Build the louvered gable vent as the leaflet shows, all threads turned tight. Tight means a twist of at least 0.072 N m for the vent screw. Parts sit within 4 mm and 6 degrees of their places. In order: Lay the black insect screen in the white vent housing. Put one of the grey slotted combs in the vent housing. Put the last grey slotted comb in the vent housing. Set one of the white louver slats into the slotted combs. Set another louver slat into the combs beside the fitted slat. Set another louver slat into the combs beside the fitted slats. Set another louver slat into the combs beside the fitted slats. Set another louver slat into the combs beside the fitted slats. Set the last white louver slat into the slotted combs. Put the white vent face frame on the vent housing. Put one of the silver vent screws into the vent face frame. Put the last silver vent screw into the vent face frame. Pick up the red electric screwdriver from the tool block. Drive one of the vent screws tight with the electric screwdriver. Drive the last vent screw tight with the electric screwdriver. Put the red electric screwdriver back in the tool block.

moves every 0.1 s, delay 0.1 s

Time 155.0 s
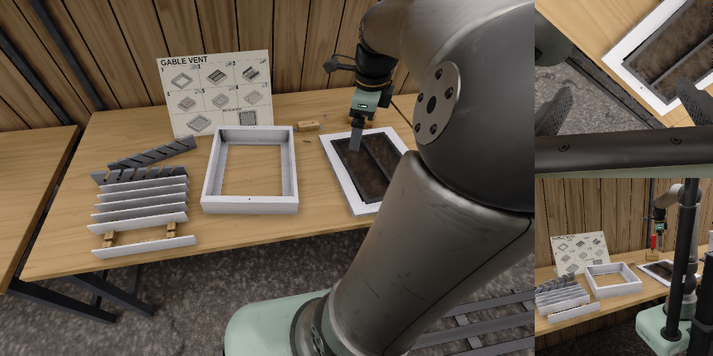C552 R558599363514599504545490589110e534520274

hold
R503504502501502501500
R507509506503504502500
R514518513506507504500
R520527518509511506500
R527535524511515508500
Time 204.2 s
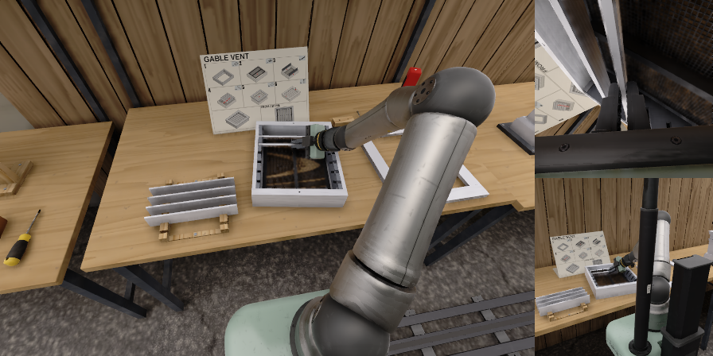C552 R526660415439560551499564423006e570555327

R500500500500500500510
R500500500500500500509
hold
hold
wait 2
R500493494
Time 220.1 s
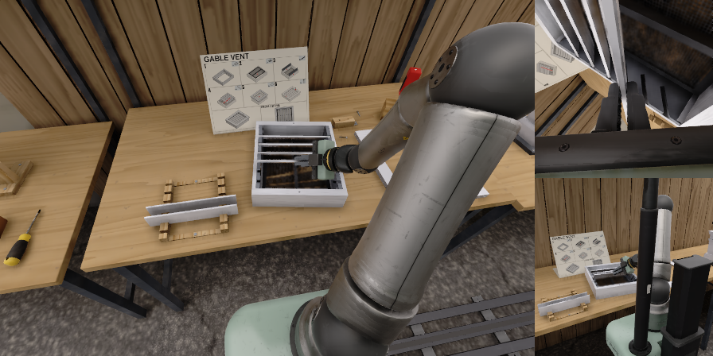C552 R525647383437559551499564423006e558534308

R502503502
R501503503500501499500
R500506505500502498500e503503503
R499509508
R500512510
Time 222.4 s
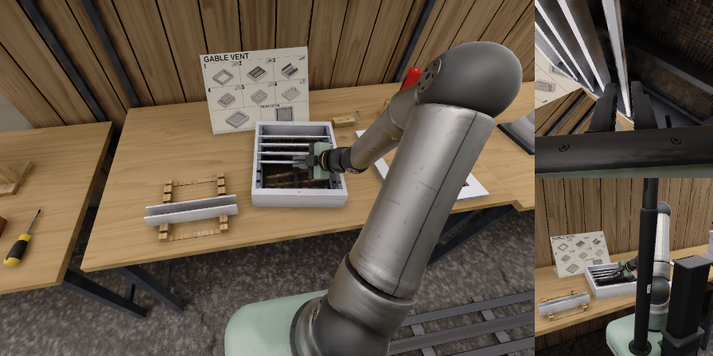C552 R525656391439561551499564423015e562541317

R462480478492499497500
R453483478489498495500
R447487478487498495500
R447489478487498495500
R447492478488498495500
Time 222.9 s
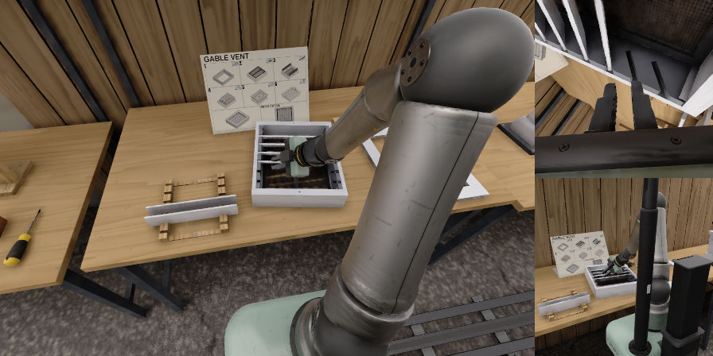C552 R504646379443572539505550413015e546530305

R446494478488499494500
R446497478487499494500
R447499478487499494507
R447501478487499494500
R446503477488499494500
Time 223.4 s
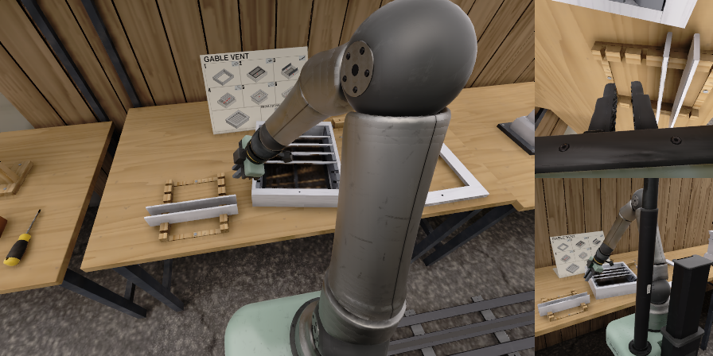C552 R474644367451585519512528405020e528527300

R447507477488499494500
R450510478488499494500
R457513481490500494500
R465515485492500495500
R479515490495500498500
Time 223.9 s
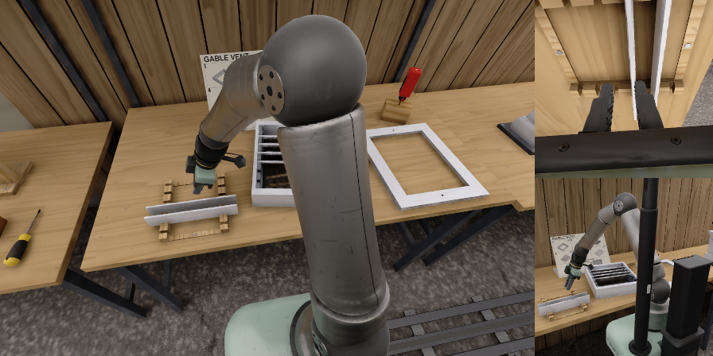C552 R447648355461592498516505401022e510532304

R491514496498500500500
R497508499
R499503500500500500500
hold
hold
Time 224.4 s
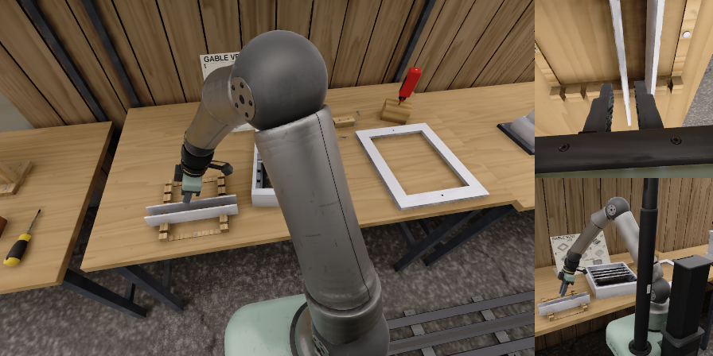C552 R440654353463593494516500401022e504535307

R500508500
R500517500
R500520500
R501516500
R500509500
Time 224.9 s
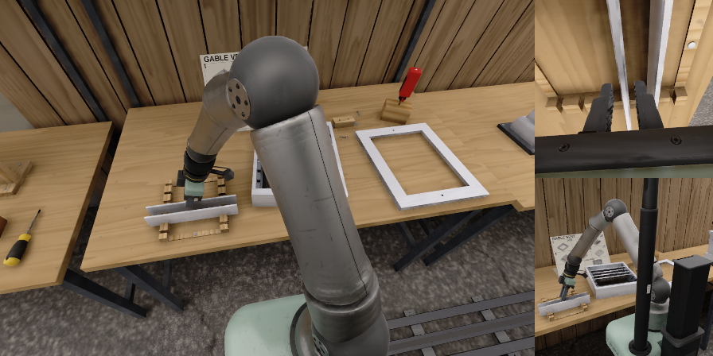C552 R441660352463593494516500401022e503538311

hold
hold
R500500500500499500478
R500500500
hold
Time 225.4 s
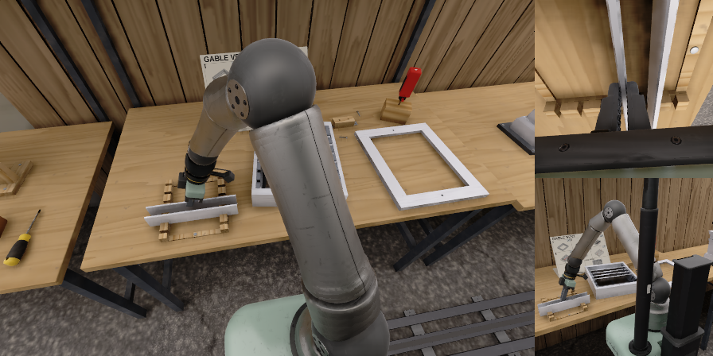C552 R441662353463593494517500401006e502539312

hold
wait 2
R500492500
R500483500
R500472500
R500464500
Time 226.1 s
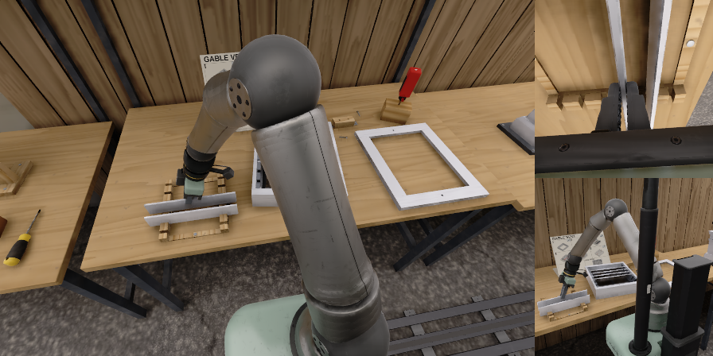C552 R441657352463593494517500401006e503537310

R501461500
R500464499
R500474500
R500483500
R500492500
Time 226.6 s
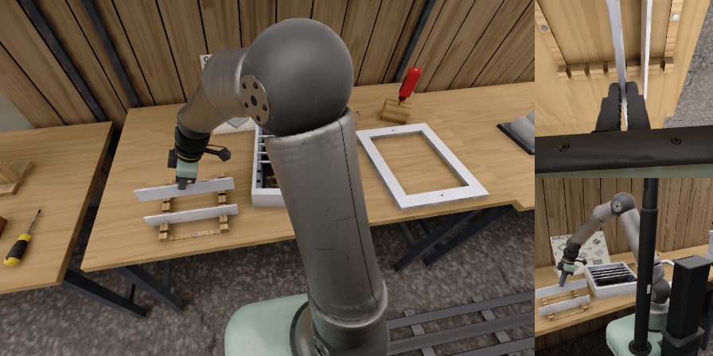C552 R441638352463593494517500401006e508530299

hold
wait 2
R500500500
B500497500
B500491500
B500482500
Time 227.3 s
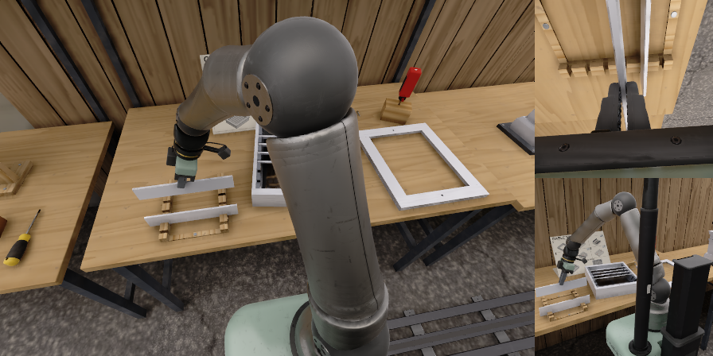C552 R441638353463593494517500401006e508530299

B500472500
B500463500
B500455499
B500448499
B500443500
